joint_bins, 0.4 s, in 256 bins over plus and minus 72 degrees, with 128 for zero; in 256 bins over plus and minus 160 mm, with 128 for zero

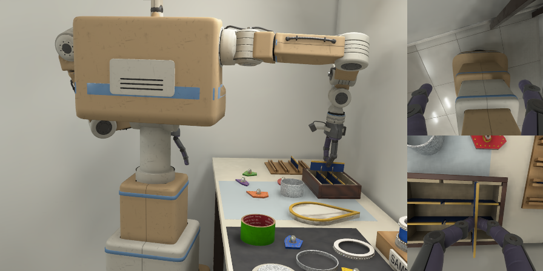R joints 80 95 -101 102 -63 0 83, 236 -555 84, 8 8 -99, 97 24 9, 0, tips 0 -6 145, 0 6 146. L joints 18 -4 -57 99 32 -114 117, 281 38 37, 0 0 -100, 0 -100 0, 126, tips 0 75 146, 0 -74 147. Torso joints 557. Base. Camera -1252 -414 463, 96 20 -20, 20 -98 2

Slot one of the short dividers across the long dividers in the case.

126 127 126 126 131 128 127 0 128 128 128 128 128 128 128 128 128 128 128 128 128 255 128 128 128 128 128 128 128 128 128 128
